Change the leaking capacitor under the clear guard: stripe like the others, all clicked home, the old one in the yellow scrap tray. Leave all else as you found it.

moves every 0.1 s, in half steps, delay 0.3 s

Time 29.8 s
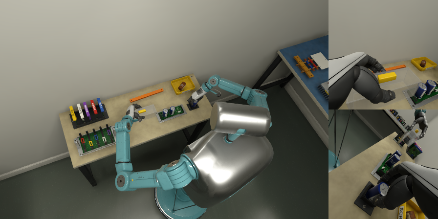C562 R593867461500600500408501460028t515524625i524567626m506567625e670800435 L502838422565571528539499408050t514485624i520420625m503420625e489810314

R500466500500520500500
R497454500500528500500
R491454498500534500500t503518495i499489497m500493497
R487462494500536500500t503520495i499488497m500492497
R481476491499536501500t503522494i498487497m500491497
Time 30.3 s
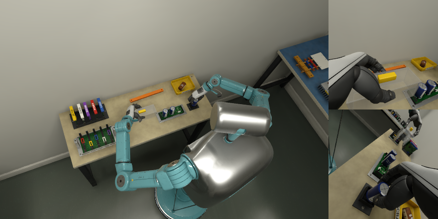C562 R593860461501600500404501473028t515525624i524567626m506567625e674797435 L502838422565571528539499408050t514485624i520420625m503420625e489810314

R477490490499534501500i498487496
R474498487500536500500
R471500485500538500500
R469500486500540500500
R471498488500540500500
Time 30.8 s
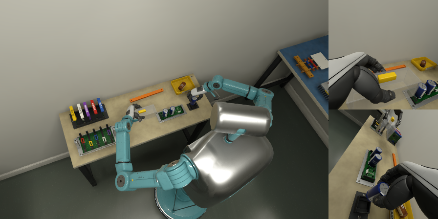C562 R587855459501600500400501506028t515525624i525567626m506567625e677797434 L502838422565571528540499408050t514485624i520420625m503420625e489810314

R471498488501540501500
R471500488501538501500
R471500488500538500500
R471500488500540500500
R471500488500540500500
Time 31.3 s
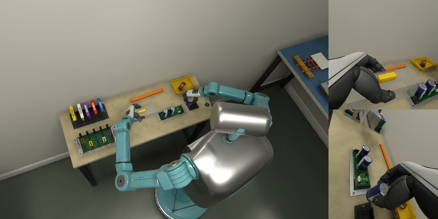C562 R580855455501600500409500540028t515525624i525567626m506567625e672805430 L502838422565571528539499408050t514485624i520420625m503420625e489810314

R472500486500538500500
R474498487501536501500
R474500487501536501500
R474502487500536500500e449526482
R474504487500536500500e447524482
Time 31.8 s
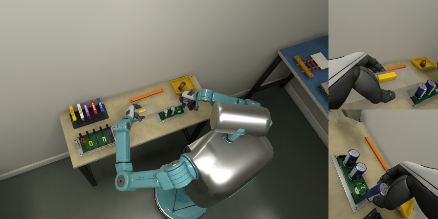C562 R572855452500600500428500570028t515525624i525567626m506567625e662815424 L502838422565571528540499408050t514485624i520420625m503420625e489810314

R478510491500536500500e450522477
R483520493500532500500
R491522495500522500500
R497518497501514499500
hold
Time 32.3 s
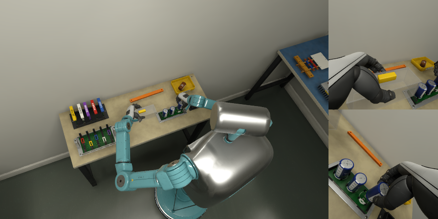C562 R566857450500600500452500588028t515525624i525567626m506567625e651820420 L502838422565571528540499408050t514485624i520420625m503420625e489810314

R500502500
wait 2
R501504501t504532488i497482494m500487494
R503510503500498503500t505538485i496479493m500484493
R503516500t505539484i496478492m499483493
R503520500
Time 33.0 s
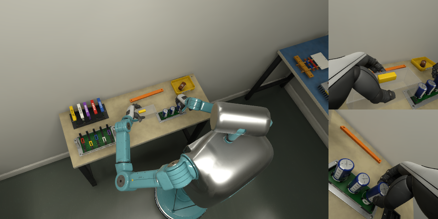C562 R565860449501600500460500592027t515525624i525567626m506567625e648822417 L502838422565571528540499408050t514485624i520420625m503420625e489810314

R501522499500498500500
R501522499
R504522498499500499500
R505526497
R505532497
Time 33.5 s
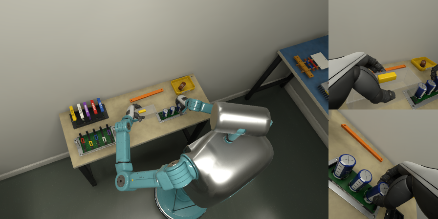C562 R566864449499600501459499591026t515526624i524567626m505566625e649823415 L502838422565571528540499408050t514485624i520420625m503420625e489810314

R507538495498500496500
R507536495497500495500
R507540495
hold
hold
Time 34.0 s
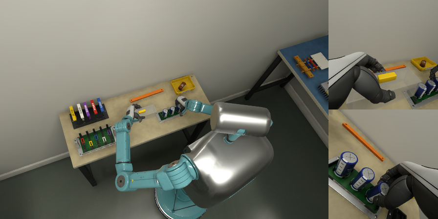C562 R566866449499600501459499591026t515526624i524567625m505566624e649823415 L503838421565571528539500408050t514485624i520420625m503420625e489810314

hold
R507530495
R507524495
R504514498497500497500
R503504500500500500500
R501498501
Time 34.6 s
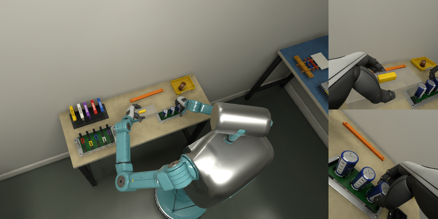C562 R566867449499600501459499591026t514526624i525566625m505566624e649823415 L503838421565571528540500408050t514485624i520420625m503420625e489810314

R500496500
R500496500
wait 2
R500498500t502520494i498489497m501492497
R500500500t500499500i500499500m500499500
Ri500501500m500501500
R500500500t500499500i500502500m500502500
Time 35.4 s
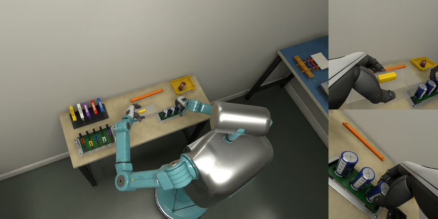C562 R566866449499600501458499591027t514525624i525567626m505566625e649823415 L502838422565571528539499408050t514485624i520420625m503420625e489810314

R500498500t500499500i500502500m500502500
R500494500t500498500i500502500m500503500
R500480500t501492499i499508499m500509500
R501466501499502501500t501488499i499512499m501514500e504492514
R509454505498504506500t501491500i499510500m501510500 L503500500
R519450512498506511500m501505500 L507500504
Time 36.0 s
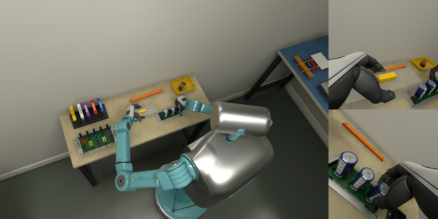C562 R566865449499600501459499591034t514522625i525570626m505570625e649823415 L502838422565571528540499408050t514485624i520420625m503420625e489810314

R531456519497510516500t500499500m501501500 L528500511
R538468526494514522500 L548498521
R543478530493516529500t500501500 L573498532501498501500
R546482533495518530500 L590498540
R546484533495518530500 L600500544t504462489i501526495
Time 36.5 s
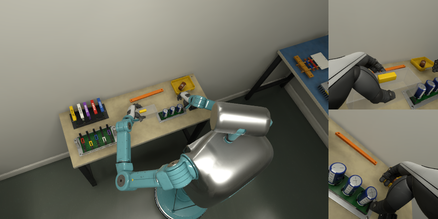C562 R570854452490599499464497593055t515512624i524581626m506581625e657821417 L506838423565571528539499408050t514485624i520420625m503420625e491811316

R547484531493518529500 L603500543500498500500
R547484531492518530500 L599498542
R547484531493518532500e560480481 L595500541
R549484533493520532500e558478480 L590504540501498501500
R550484534493520532500 L583512536
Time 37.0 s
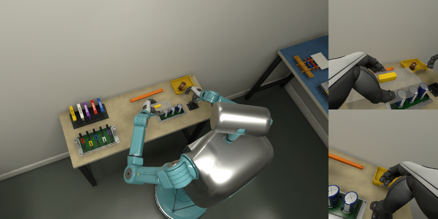C562 R581848461463593497481496598054t515512624i524581626m506581625e674817412 L531838434564571529541500409050t514485624i522421625m504420625e503819327

R544484531493518529500 L562530526
R538488526494514524500 L542550516
R527492518498510517500 L519560506t505462488
R516496512499508510500 L506558502
L500546500
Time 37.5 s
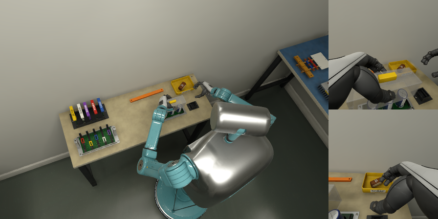C562 R593844469438579500499499600054t515512624i524581626m506581625e686813406 L552843443564571530542501409050t514485624i522421625m504420625e517824336

L499532499
R500500500500500500500 L499516499
hold
hold
L499506501500498500500t505461488i499526494
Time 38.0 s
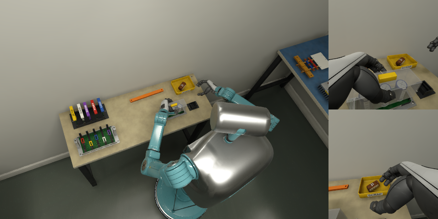C562 R595843471433574502503500600054t515512624i524581626m506581625e688812405 L553855443564571530542501409050t514485624i522421625m504420625e519825335

L497512500t506460487i499527494m500515496
L499518499
L499520499
L501522499
L501524499
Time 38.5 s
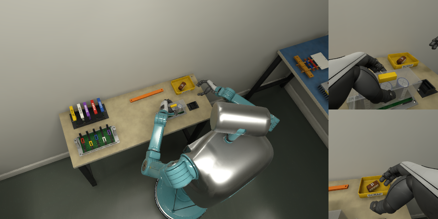C562 R596843471433574502503500600054t515512624i524581626m506581625e688812405 L553858443563571530543501409050t515485624i522421625m504420625e519825335

L500524497499498501500
L501524496496498502500
L502530494
L502538494495500503500
L502542491492500503500
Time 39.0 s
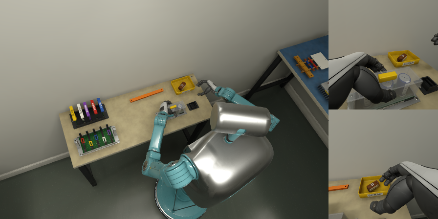C562 R596842471433574502503500600054t515512624i524581626m506581625e688812405 L553861443563571531543501410050t516485624i523421626m505420625e520825335

L502544491
hold
L505542491
hold
hold
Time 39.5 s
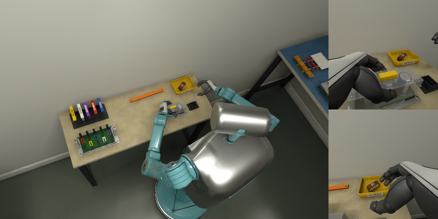C562 R596842471433574502503500600054t515512624i524581626m506581625e688812404 L553862443563571531542502409050t519485624i524421626m505420625e520825335

L504536493
L502528494493498502500
L503516497494498500500
L501504499497498500500e500500497
L500498500e499500499
L499494501500498500500e501500499
L499494501e501500499
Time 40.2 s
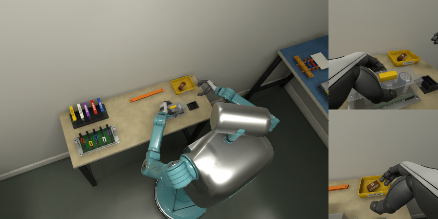C562 R596843471433574502503500600054t515512624i524581626m506581625e688812405 L553862443564571530542502409050t518484624i523420626m504420625e519825335

L497494500500498500500
hold
hold
L497498500t503469493i498521496m501511498
Lt501489498i499507499m500504499
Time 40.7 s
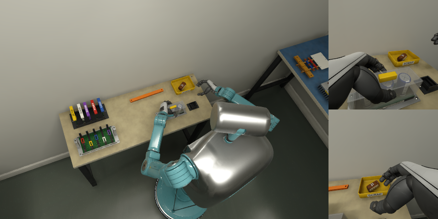C562 R596843471433574502503500600054t515512624i524581626m506581625e688812405 L553861443563571531542501409050t516485624i523420626m504420625e519825335

Lt500501500i500499500m500499500
Lt500501500i501499500m500499500
Lt500501500i501498500m500498500
L497494497t500501500i500498500m500497500
L494484498t500505500i500494500m500494500
L491472495t500512500i499490500m500490500
L482456490t500514500i499486500m500486500
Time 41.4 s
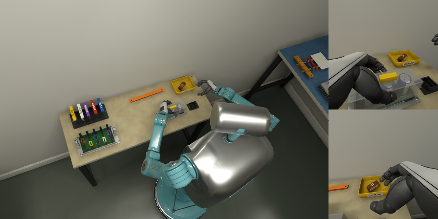C562 R595843471433574502503500600054t515512624i524581626m506581625e688812405 L552861443563571531543501410055t516488624i523418626m504418626e519825335

L472444483t500509500i499491500m500491500
L457440476i499498500m500497500
L445446465m500502500
L437452457t500499500
L432458453
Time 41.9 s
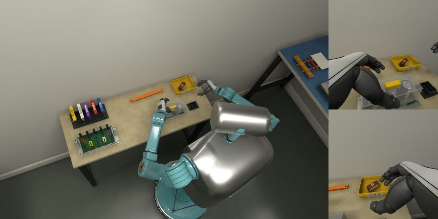C562 R596843471433574502503500600054t515512624i524581626m506581625e688812405 L547850440563571531543502410083t515501624i522404626m504403626e515824332

L438464458
L450470466
L463478475
L475486483
L488494492
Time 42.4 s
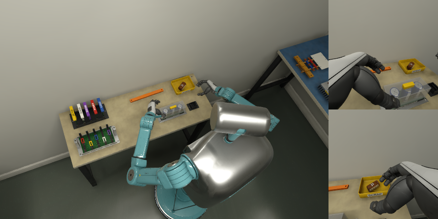C562 R595843471433574502503500600054t515512624i524581626m506581625e688812405 L530838429563571531543501410080t515501624i521406626m504406626e500819321

L497498497
hold
hold
hold
hold
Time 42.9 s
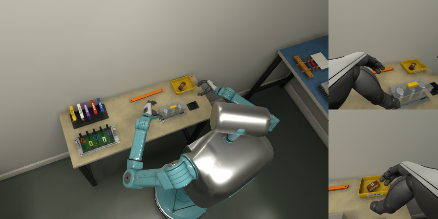C562 R596843471433574502503500600054t515512624i524581626m506581625e688812405 L526836427563571531543501410080t515501624i521406626m504406626e497817318

hold
hold
hold
hold
hold
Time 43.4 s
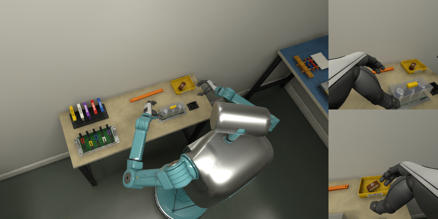C562 R596843471433574502503500600054t515512624i524581626m506581625e688812405 L527836427563571531543501410080t515501624i521406626m504406626e497817318

done
